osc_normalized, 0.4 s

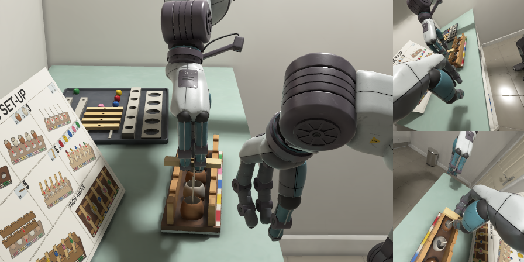R 686 109 137, 0 -1 -100, 31 95 -1, 15, tips 21 40 153, 33 77 154, 9 76 154. L 638 349 142, 0 0 -100, -15 99 0, 20, tips 21 -38 153, 30 -78 155, 6 -78 154. Base. Camera 923 974 559, -25 -89 -38, -96 26 2

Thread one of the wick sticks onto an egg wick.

[-0.004, 0.009, -0.056, 0.000, 0.000, 0.000, 0.99, 0.000, 0.000, 0.000, 0.000, 0.000, 0.000, 0.000, 0.000, 0.000, 0.000, 0.000, 0.000, 0.000, 0.000, 0.000, 0.66, 0.000, 0.000, 0.000, 0.000, 0.000, 0.000, 0.000, 0.000, 0.000, 0.000, 0.000, 0.000]
